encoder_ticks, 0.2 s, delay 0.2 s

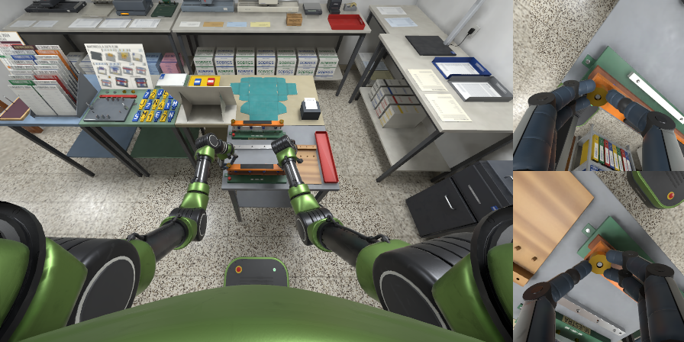R joints -13 20 72 -33 -71 -120, 628 -150 123, -1 1 -100, -74 67 1, 15, tips 0 -17 144, 12 17 146, -12 13 145. L joints -1 20 72 34 -70 120, 627 154 123, -1 1 -100, 56 -83 -1, 15, tips 0 18 144, 12 -12 145, -12 -16 146. Torso joints 832. Base. Camera 105 1 961, 50 0 -87, 1 -100 0
1897,2275,2870,1667,1245,688,15,0,-17,144,12,17,146,-12,13,145,2035,2272,2872,2430,1246,3410,15,0,18,144,12,-12,145,-12,-16,146,832,0,0,2048

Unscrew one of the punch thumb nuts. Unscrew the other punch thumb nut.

1942,2222,2943,1905,1415,225,0,0,14,127,12,-7,135,-12,-9,135,1990,2219,2947,2193,1416,3872,0,0,-12,128,12,9,134,-12,11,132,832,0,0,2048
